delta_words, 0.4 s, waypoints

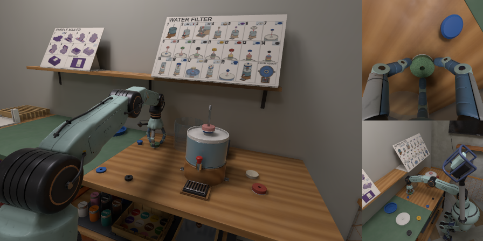R -129 458 1045, -1 100 -1, 12 1 99, 54, tips 0 -35 147, 31 18 147, -31 18 147. Base. Camera 484, 2 29 96, 100 -5 0

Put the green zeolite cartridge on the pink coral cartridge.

R down 8 tipaway 0 close 21t500519493i477487490m523486490 B500500500
